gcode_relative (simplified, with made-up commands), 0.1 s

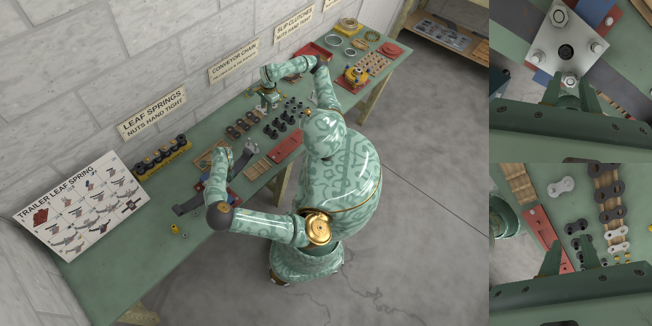R 382 -326 244, 0 0 -100, 79 -62 0, 31. L 475 42 122, 0 0 -100, -12 -99 0, 29. Base. Camera 225 606 1268, 14 -51 -85, -96 -27 0

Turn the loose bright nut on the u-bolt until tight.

T2 G91 G1 X0.0 Y0.0 Z0.0 A0.0 B0.1 C12.6 S29.1
